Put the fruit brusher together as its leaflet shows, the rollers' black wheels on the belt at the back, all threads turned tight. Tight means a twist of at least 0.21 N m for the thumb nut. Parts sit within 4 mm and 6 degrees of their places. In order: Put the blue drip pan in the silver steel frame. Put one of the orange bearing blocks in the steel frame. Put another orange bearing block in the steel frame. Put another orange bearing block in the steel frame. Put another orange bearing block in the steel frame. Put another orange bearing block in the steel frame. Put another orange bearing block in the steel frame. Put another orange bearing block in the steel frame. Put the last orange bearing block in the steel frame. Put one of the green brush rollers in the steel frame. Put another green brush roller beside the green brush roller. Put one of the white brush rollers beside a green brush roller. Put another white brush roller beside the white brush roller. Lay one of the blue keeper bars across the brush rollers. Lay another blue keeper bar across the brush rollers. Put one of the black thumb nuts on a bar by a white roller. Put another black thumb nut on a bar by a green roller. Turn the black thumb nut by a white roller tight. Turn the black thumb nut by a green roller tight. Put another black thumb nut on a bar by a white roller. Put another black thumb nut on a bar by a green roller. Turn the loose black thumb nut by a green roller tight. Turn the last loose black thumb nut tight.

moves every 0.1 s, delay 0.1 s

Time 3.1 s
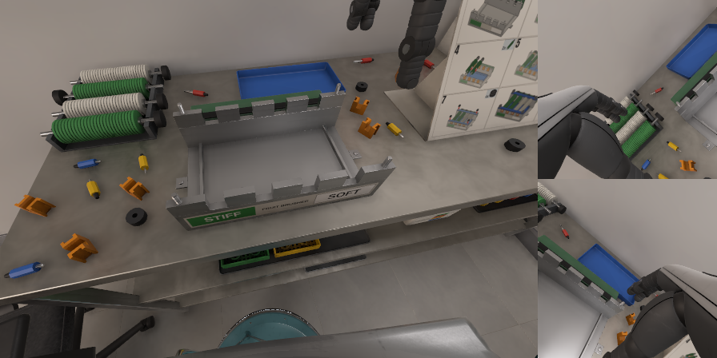C556 R529519307500600500490500599096t515488623i521606624m504606625e603489282 L442504293500600500510500401096t515512623i521394624m504394625e383491248 E494556

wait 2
R500501500 L500501500
Re501497499 Le499497498
Re502494499 Le498495497
R500500500e502493498 L500500500e497493496
Re502492498 Le497493496
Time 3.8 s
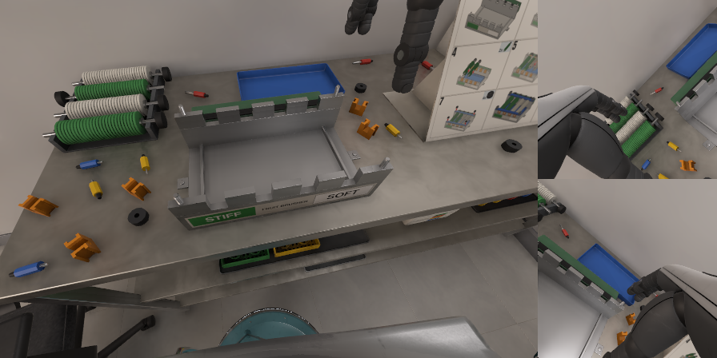C556 R529521308500600500490500599096t515488623i521606624m504606625e603490283 L442507294500600500510500401096t515512623i521394624m504394625e383491248 E494556

R500502501e502491498 Le497492495
Re502490497 Le497490494
Re502489497 L500501500e497489494
Re502488498 Le496489494
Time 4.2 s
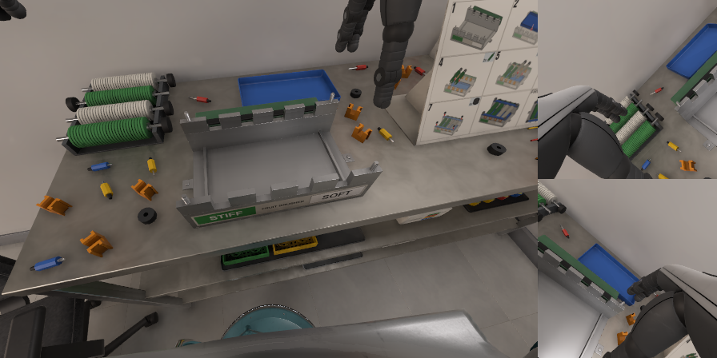C556 R528527312500600500490500599096t515488623i521606624m504606625e603492285 L442513297500600500510500401096t515512623i521394624m504394625e381494250 E494556

Re502487498 Le496488494
Re502487497 Le497487493
Re502488498 Le497488494
Re501488498 Le497488495
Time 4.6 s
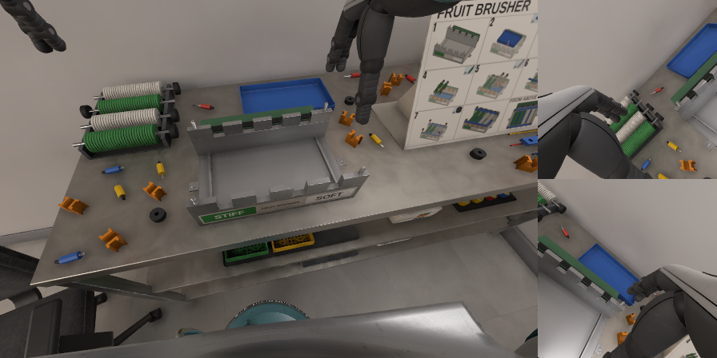C556 R528536316500600500490500599096t515488623i521606624m504606625e604495288 L441522301500600500510500401096t515512623i521394624m504394625e379497251 E494556

Re501487498 Le498487495
Re501487498 Le498487495
R500500500e500487498 Le498487495
Re500488499 L500500500e498487495
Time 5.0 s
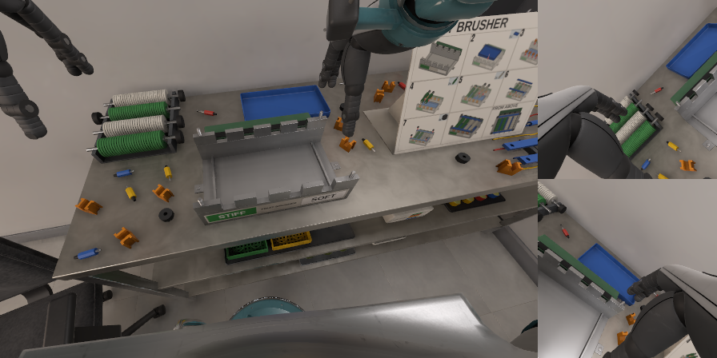C556 R528546320500600500490500599096t515488623i521606624m504606625e604500292 L441532306500600500510500401096t515512623i521394624m504394625e378502253 E494556

Re500488499 Le498487496
Re500489499 L500499500e499488496
R500499499e500491499 Le499490497
Re500493499 Le499492498
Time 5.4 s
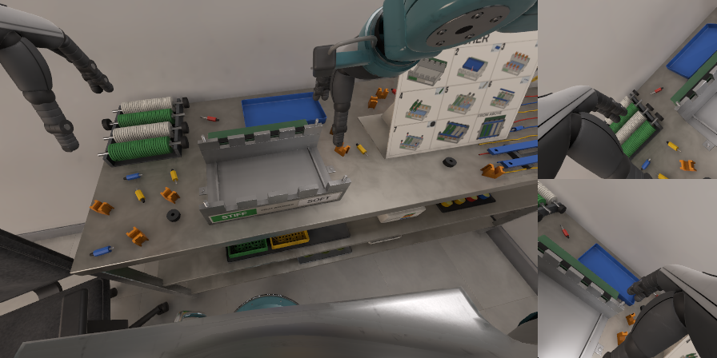C556 R527554324500600500490500599096t515488623i521606624m504606625e603502294 L441540309500600500510500401096t515512623i521394624m504394625e377504255 E494556

Re500494499 L500499500e499493498
Le500495499
hold
hold
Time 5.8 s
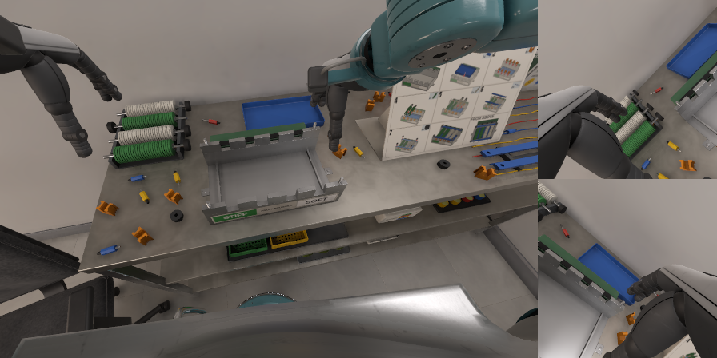C556 R527559325500600500490500599096t515488623i521606624m504606625e603505296 L440545311500600500510500401096t515512623i521394624m504394625e376506256 E494556

hold
hold
E498499
E481490
E452475
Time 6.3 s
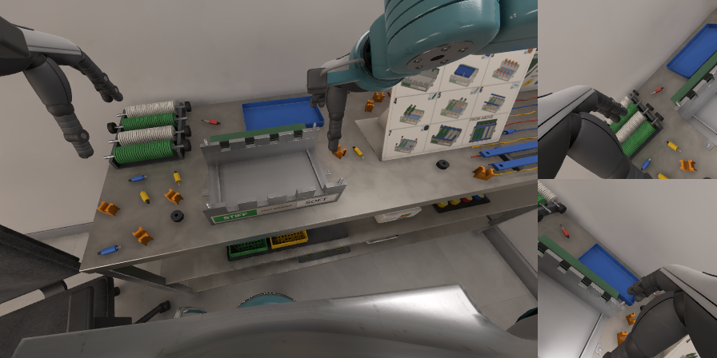C556 R527559325500600500489500599096t515488623i521606624m504606625e603505296 L440545311500600500511500401096t515512623i521394624m504394625e376507256 E494556

E420459
E397447
E391444
E405450
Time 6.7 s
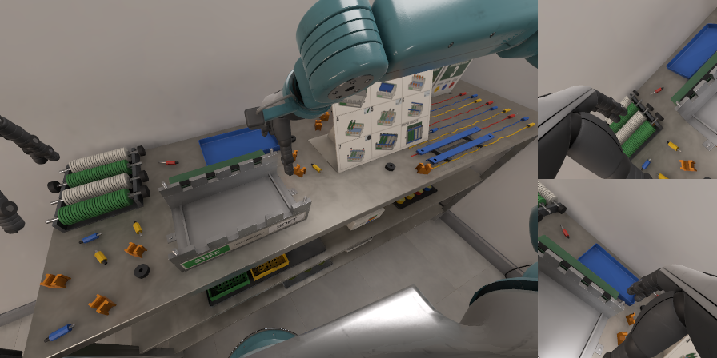C547 R500562326500600500462500592096t515488623i521606624m504606625e581508320 L421548288500600500538500408096t515512623i521394624m504394625e375509216 E477548

E435466
hold
hold
hold
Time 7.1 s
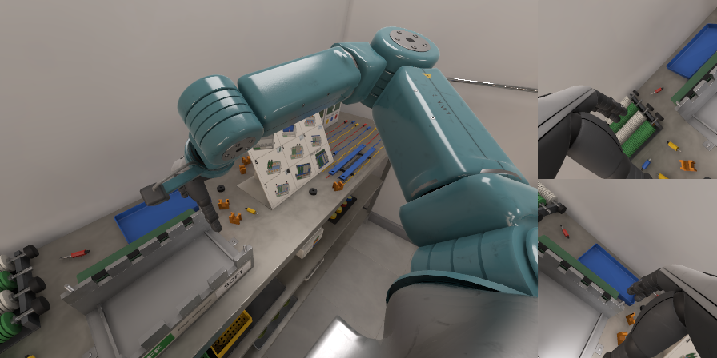C538 R469565318500600500434500575096t515488623i521606624m504606625e548511338 L407551256500600500566500425096t515512623i521394624m504394625e386513174 E459538

hold
hold
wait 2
E512504
E538513
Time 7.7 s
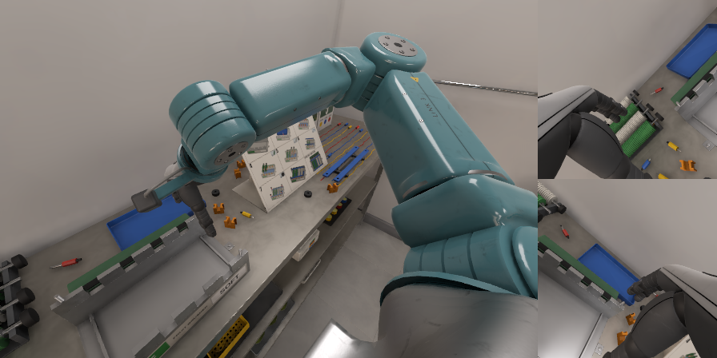C537 R467566317500600500432500574096t515488623i521606624m504606625e545512339 L406552254500600500568500426096t515512623i521394624m504394625e387513171 E457537

E571524
E600534
E617539
E617539
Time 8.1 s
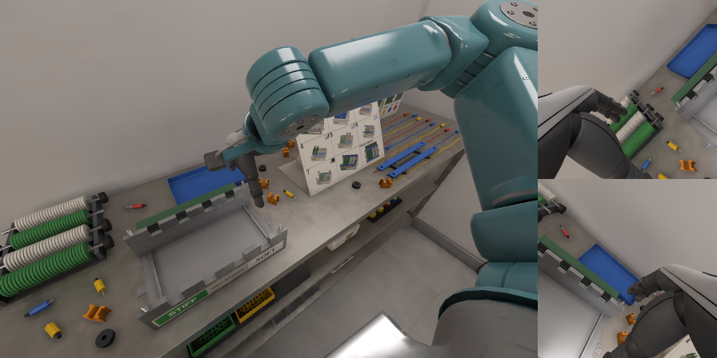C543 R496563325500600500459500591096t515488623i521606624m504606625e578509321 L419549284500600500541500409096t515512623i521394624m504394625e375511211 E475543

E598533
E565522
hold
hold
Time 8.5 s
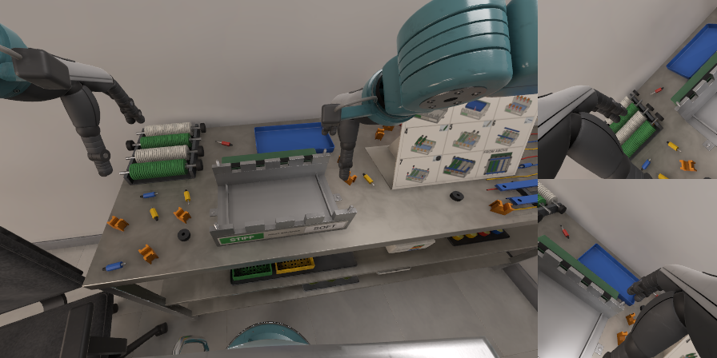C551 R534561321500600500498500600096t515488623i521606624m504606625e608507286 L447547314500600500502500400096t515512623i521394624m504394625e378508264 E498551

hold
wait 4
R499499501
R498498505501499500500
R496496510502497501500e501509504
